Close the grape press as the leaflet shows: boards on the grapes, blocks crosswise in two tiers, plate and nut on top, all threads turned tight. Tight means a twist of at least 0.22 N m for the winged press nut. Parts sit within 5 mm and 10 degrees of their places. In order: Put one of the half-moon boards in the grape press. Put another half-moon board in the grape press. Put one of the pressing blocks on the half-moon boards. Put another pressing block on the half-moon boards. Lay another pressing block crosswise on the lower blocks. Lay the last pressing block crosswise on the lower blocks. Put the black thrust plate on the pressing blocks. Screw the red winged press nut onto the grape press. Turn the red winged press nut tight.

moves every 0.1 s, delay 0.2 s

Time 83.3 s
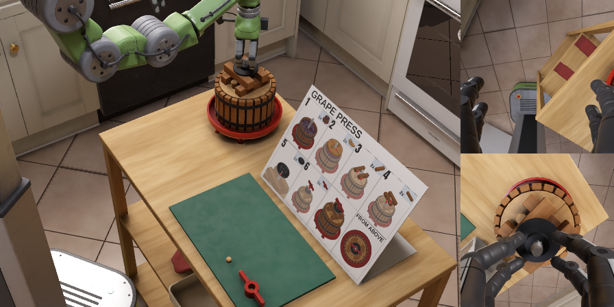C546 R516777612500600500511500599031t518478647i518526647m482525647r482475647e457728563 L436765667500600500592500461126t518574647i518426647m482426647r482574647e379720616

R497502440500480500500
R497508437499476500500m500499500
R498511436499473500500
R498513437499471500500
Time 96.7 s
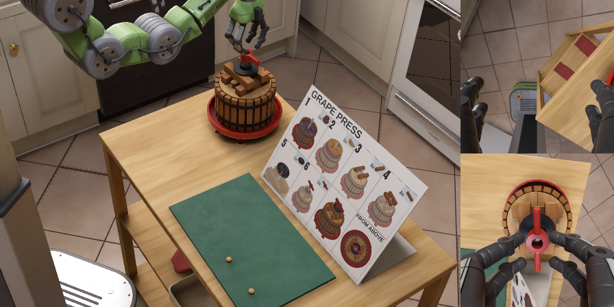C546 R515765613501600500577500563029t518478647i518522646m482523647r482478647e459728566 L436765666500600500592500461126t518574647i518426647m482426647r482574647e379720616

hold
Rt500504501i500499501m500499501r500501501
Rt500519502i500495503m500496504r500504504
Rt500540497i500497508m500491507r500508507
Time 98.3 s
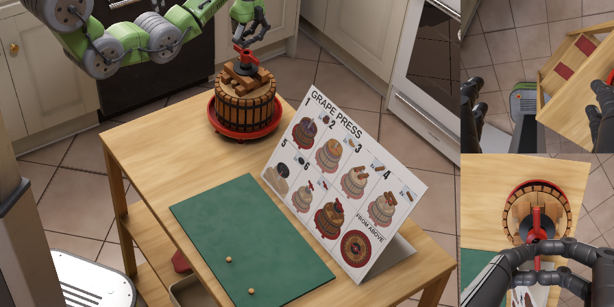C546 R515765613500600499578500563000t503502646i518509617m482507614r482492615e459727566 L436765666500600500592500461126t518574647i518426647m482426647r482574647e379720616

Rt498498501i500501496m500502497
R497500506t499500500i500500498
R495502519t500501501
R502506524501500500500t500501500
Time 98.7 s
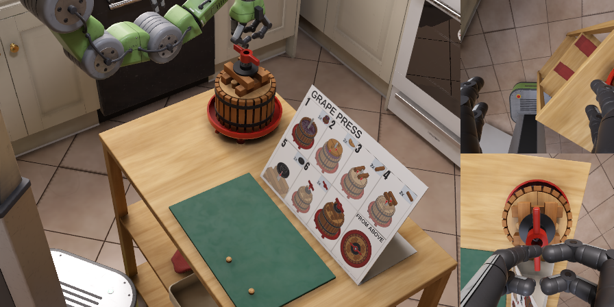C546 R515765614500600499578500563000t500499646i518513609m482511609r482489608e459727566 L436765666500600500592500461126t518574647i518426647m482426647r482574647e379720616

R517511519t500501500i500499500
R526512503i500499499
R526509481t500500501
R514505463
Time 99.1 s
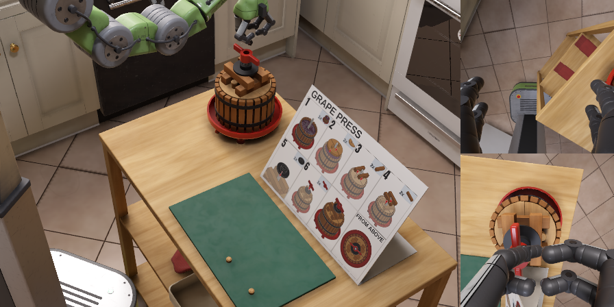C546 R519769622500600499577501563000t500500646i518512609m482511608r482489608e463725571 L435765667500600500592500461126t518574647i518426647m482426647r482574647e379720616

R496501453
R476499459
R459499475e469513480 Le501497502
R453501498e469503490 Le502497501
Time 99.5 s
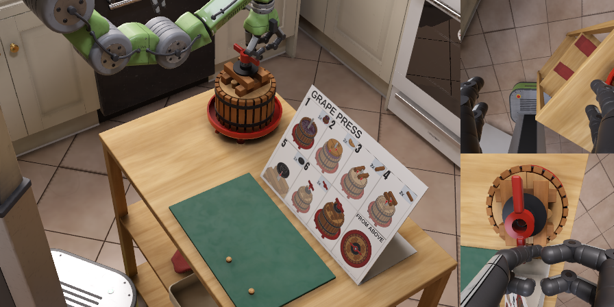C546 R523772607501600501578499563000t500502646i518512608m482511608r482489608e464729564 L436765666500600500592500461126t518574647i518426647m482426647r482574647e379720616

R457501521t500497500e479498504
R474501537e495494519
R496502545t500498500
R518501540
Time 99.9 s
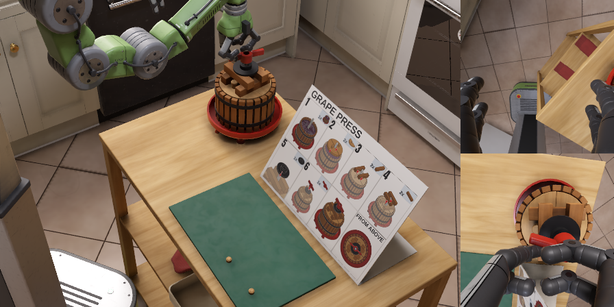C546 R507772607501600501578498563000t500501647i518512608m482511608r482489608e451733559 L435765666500600500592500461126t518574647i518426647m482426647r482574647e379720616

R535499525t500501500
R542498503
R541497480t501503500
R526498462
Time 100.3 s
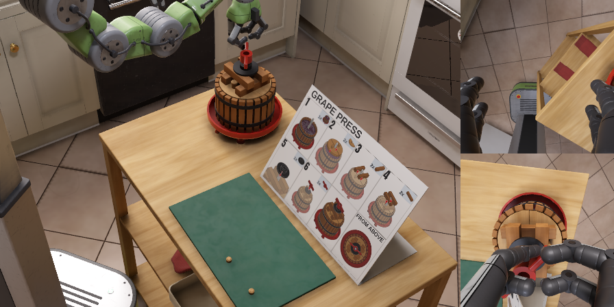C546 R513773623499600499578501563000t500497647i518512608m482511608r482489608e459727571 L436765667500600500592500461126t518574647i518426647m482426647r482574647e379720616

R505498452
R482499456t499501500
R463500470
R454501492t499498500
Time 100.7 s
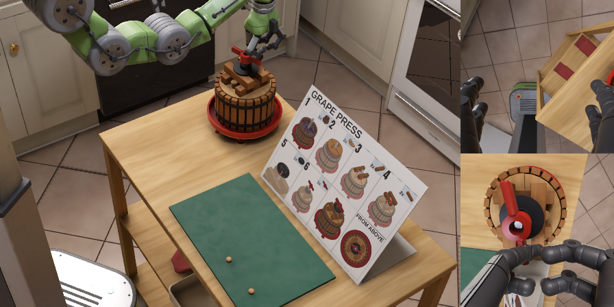C546 R524773608500600501578499563000t501502647i518512608m482511608r482489608e464727565 L436765666500600500592500461126t518574647i518426647m482426647r482574647e379721616

R455501515
R469501534
R489502545t500498501
R512501542
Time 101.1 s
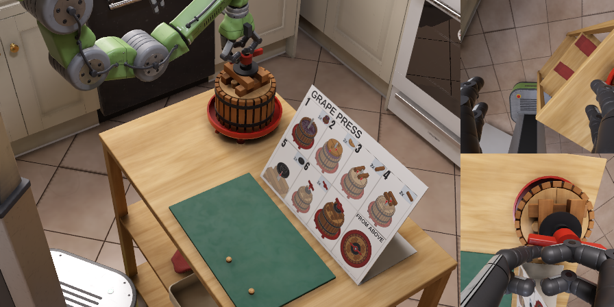C546 R508773606501600501578498563000t500502646i518512608m482511608r482489608e451734558 L435765666500600500592500461126t518574647i518426647m482426647r482574647e379720616

R532499531
R541498510t501501500
R542498486
R530498466t501502499e515494486 Le501497501
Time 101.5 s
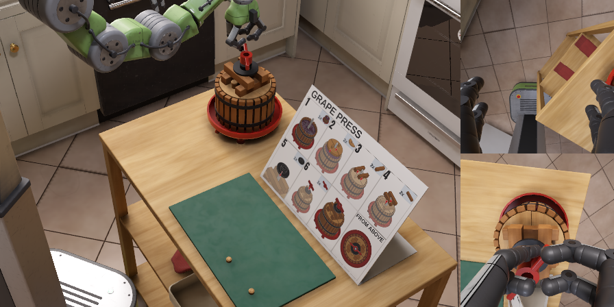C546 R512774623500600499578501563000t499498648i518512608m482511608r482489608e458729570 L436765667500600500592500461126t518574647i518426647m482426647r482574647e379720616

R511498454
R488499455
R467500465t499500500
R456501486t499499500
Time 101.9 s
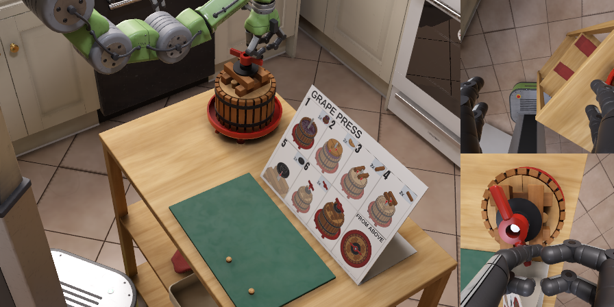C546 R524774609500600501578500563000t501501646i518512608m482511608r482489608e464727565 L436765666500600500592500461126t518574647i518426647m482426647r482574647e379720616

R453501510
R465501530t500498501
R483502544t500498501
R506501544t500498501
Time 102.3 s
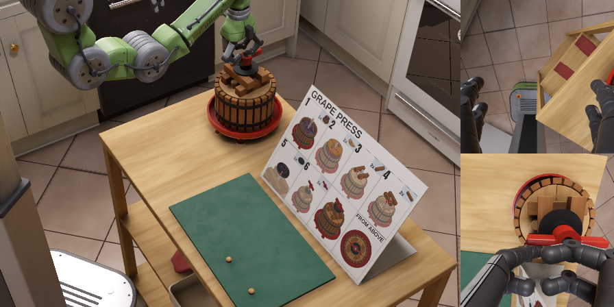C546 R507774607501600501578499563000t500501646i518512608m482511608r482489608e452735558 L435765666500600500592500461126t518574647i518426647m482426647r482574647e379720616

R527500534
R540499515
R544498492t501502499
R535497471
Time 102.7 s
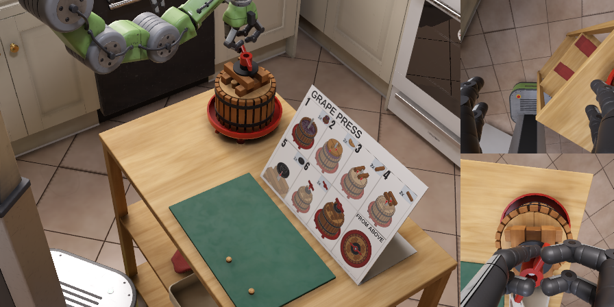C546 R513775623500600499578501563000t500498648i518512608m482511608r482489608e457730570 L436765667500600500592500461126t518574647i518426647m482426647r482574647e379720616

R517497456t500503499
R493499454
R472500461
R458501480
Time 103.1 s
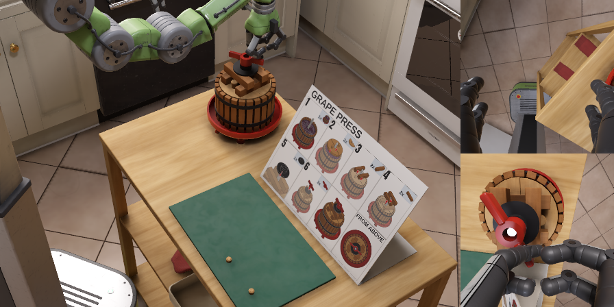C546 R525775613500600500578500563000t501501646i518512608m482511608r482489608e465727566 L436765667500600500592500461126t518574647i518426647m482426647r482574647e379720616

R452501503t500497501
R460501522t500497501
R476501533t500497501
R491500531
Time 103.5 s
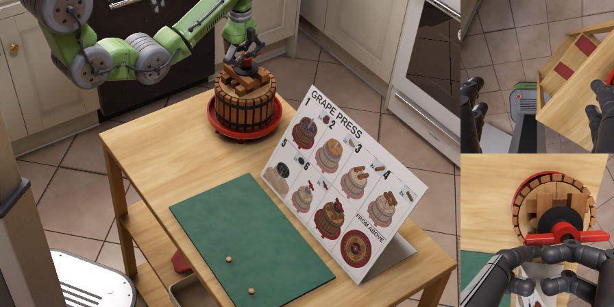C546 R508775606501600501578498563000t500501646i518512608m482511608r482489608e452736558 L435765666500600500592500461126t518574647i518426647m482426647r482574647e379720616

R500500523
R503499513
hold
Rt500501500
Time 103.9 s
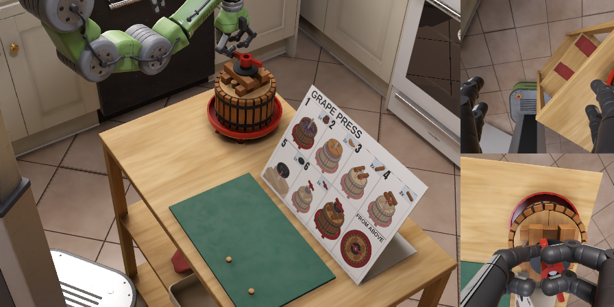C546 R505776618500600500578500563000t500499647i518512608m482511608r482489608e452735565 L436765667500600500592500461126t518574647i518426647m482426647r482574647e379720616

hold
Rt500501500
hold
R499499500
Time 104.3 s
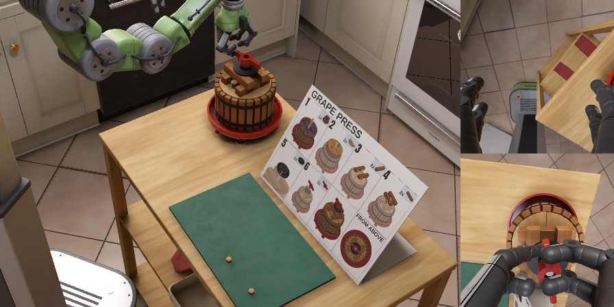C546 R506775618500600500578500563000t500499647i518512608m482511608r482489608e453734565 L435765666500600500592500461126t518574647i518426647m482426647r482574647e379720616

R500499502
R501499503
R501498504
R502499504t501501499
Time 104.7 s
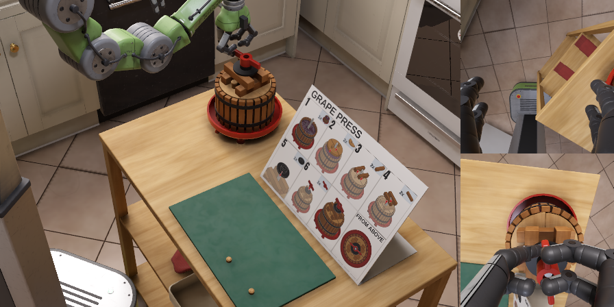C546 R506776619500600500578500563000t500499647i518512608m482511608r482489608e453734566 L436765666500600500592500461126t518574647i518426647m482426647r482574647e379720616

R502499504t501502499
R502499503
R502499503
R503498503
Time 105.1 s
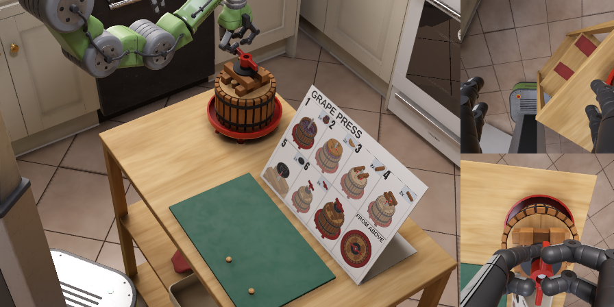C546 R507776621500600500578500563000t500499647i518512608m482511608r482489608e454733567 L436765666500600500592500461126t518574647i518426647m482426647r482574647e379720616

R504498503t500502499
R504498502
R503499502
R504499502
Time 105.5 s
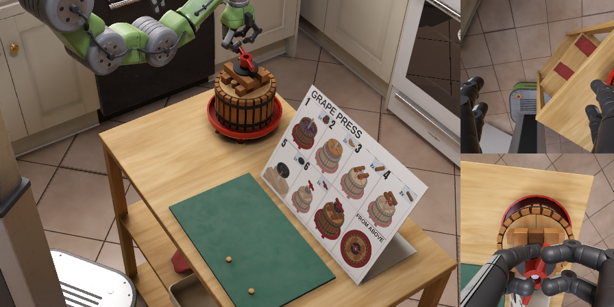C546 R509776622500600500578500563000t500499647i518512608m482511608r482489608e456732569 L436765666500600500592500461126t518574647i518426647m482426647r482574647e379720616

R504498502t500503499
R504498501t500504499
R505499501t500505498
R506499501
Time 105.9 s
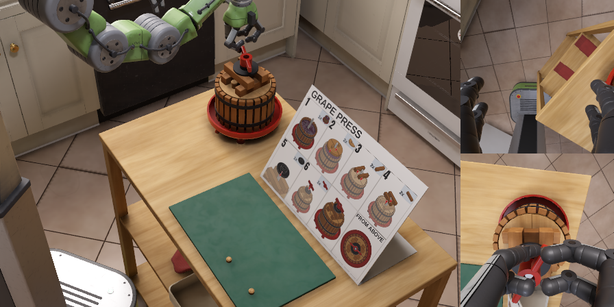C546 R511776623500600500578500563000t500497648i518512608m482511608r482489608e458731570 L435765666500600500592500461126t518574647i518426647m482426647r482574647e379720616

R506499500t500507497
R506499500t500508497
R507499499t500510496
R508500499t500511495
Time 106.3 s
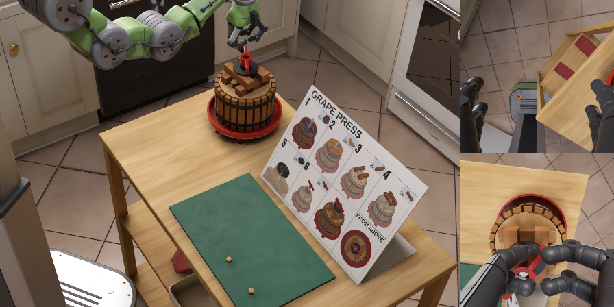C546 R513775624500600500578500563000t500496649i518512608m482511608r482489608e459729571 L435765666500600500592500461126t518574647i518426647m482426647r482574647e379720616

R498500499t499512494
Rt499513494
hold
R501498499500500500500t500510495
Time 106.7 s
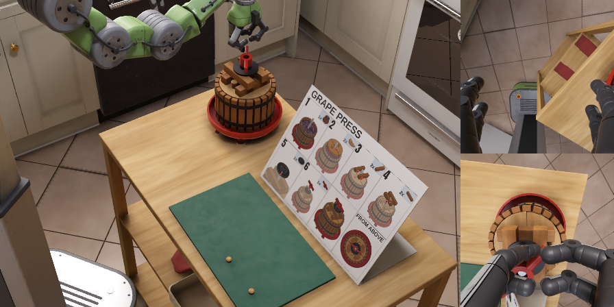C546 R514775624500600500578500563000t500497648i518512608m482511608r482489608e460729571 L435765666500600500592500461126t518574647i518426647m482426647r482574647e379720616

Rt500510495
hold
R499498499
R497496498
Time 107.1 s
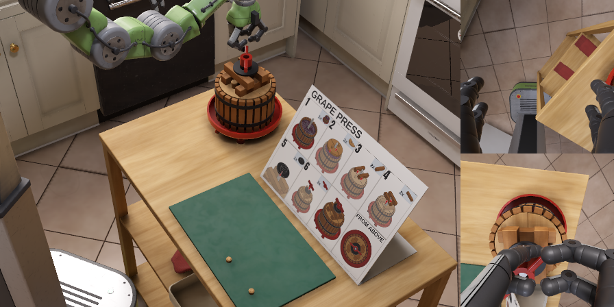C546 R513776624499600500578500563000t500500647i518512608m482511608r482489608e459729571 L435765666500600500592500461126t518574647i518426647m482426647r482574647e379720616

R494490498
R493479498
R493470494t500505497
R495463490t500498500
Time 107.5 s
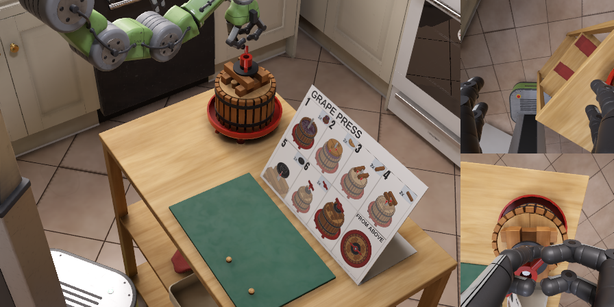C546 R512773624500600500578500563000t500506644i518512608m482511608r482489608e459730571 L436765666500600500592500461126t518574647i518426647m482426647r482574647e379720616

R498460482t500494503e499471493 Le501498500
R499459472499500500500t500493503e496464485 Le501498500
R499464469t500495503e495467484 Le501498500
R499474476t500497502e496474488 Le501498500
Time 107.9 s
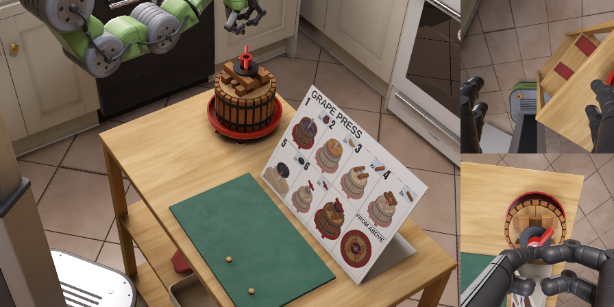C546 R511760620500600501578499563000t500506643i518512608m482511608r482489608e458722569 L436765666500600500592500461126t518574647i518426647m482426647r482574647e379720616

R499485485t500498501e499483493
R499493494e501492498
Re502497501
hold
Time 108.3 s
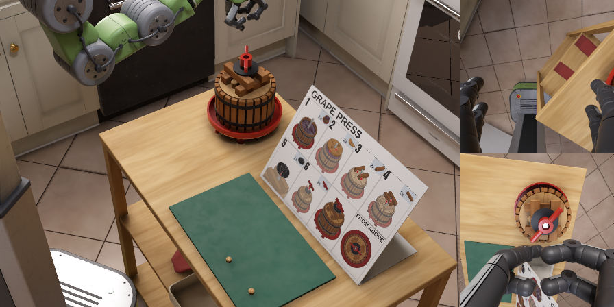C546 R511748610501600500577499563000t500501646i518512608m482511608r482489608e455712562 L435765666500600500592500461126t518574647i518426647m482426647r482574647e379720616

R498499499
hold
hold
R497498497
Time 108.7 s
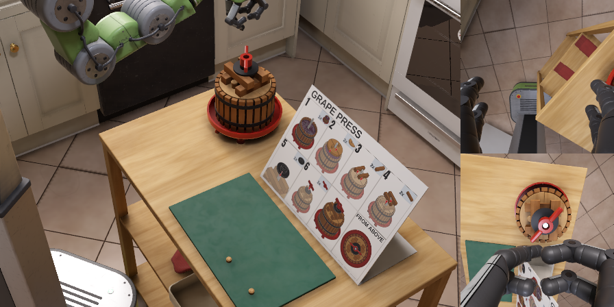C546 R511748610500600500578500563000t500500646i518512608m482511608r482489608e455711562 L436765667500600500592500461126t518574647i518426647m482426647r482574647e379720616

hold
hold
hold
Rt501496502i500500504m500501504r500499504
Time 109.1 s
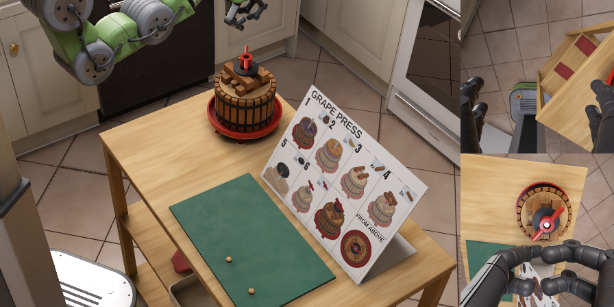C546 R511748609500600500578500563000t500500646i518512608m482511608r482489608e455711562 L436765666500600500592500461126t518574647i518426647m482426647r482574647e379720616

Rt505478507i500509521m500509521r500490521
Rt511453507i500533537m500533537r500467537
Rt513443501i500550533m500549533r500450533
Rt512450494i500552517m500552517r500448517
Rt507469493
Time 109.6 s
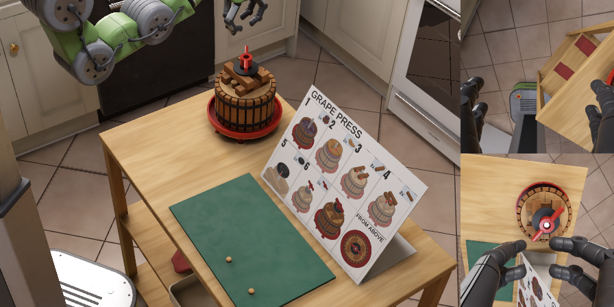C546 R511748610500600500578500563027t505478653i518521630m482521630r482479630e455711562 L436765666500600500592500461126t518574647i518426647m482426647r482574647e379720616

Rt505485495i500516498m500516498r500484498
Ri500505499r500495499
hold
Rm500501500
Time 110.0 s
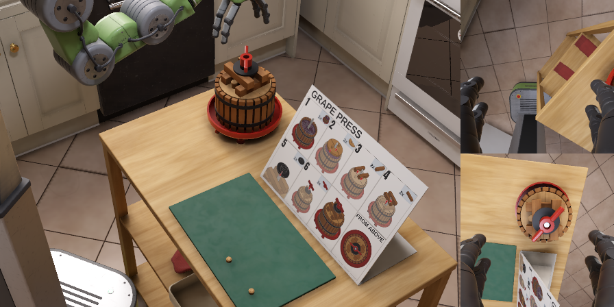C546 R511748610500600500578500563126t518427647i518573647m482573647r482427647e455711562 L436765666500600500592500461126t518574647i518426647m482426647r482574647e379720616

hold
hold
hold
hold
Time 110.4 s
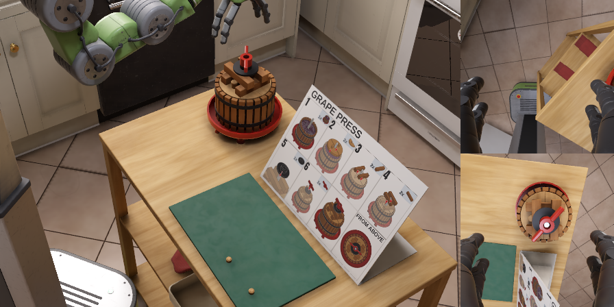C546 R511748610500600500578500563126t519426646i518574647m482574647r482426647e455711562 L436765666500600500592500461126t518574647i518426647m482426647r482574647e379720616

hold
hold
hold
hold
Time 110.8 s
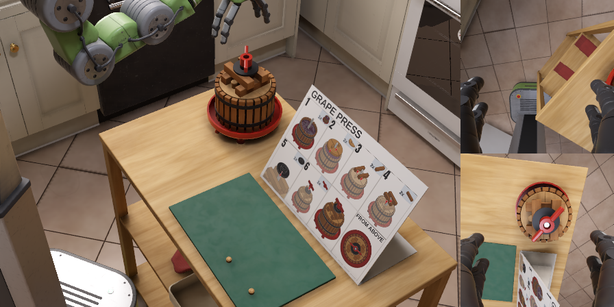C546 R511748610500600500578500563126t519426646i518574647m482574647r482426647e455711562 L436765666500600500592500461126t518574647i518426647m482426647r482574647e379720616

done
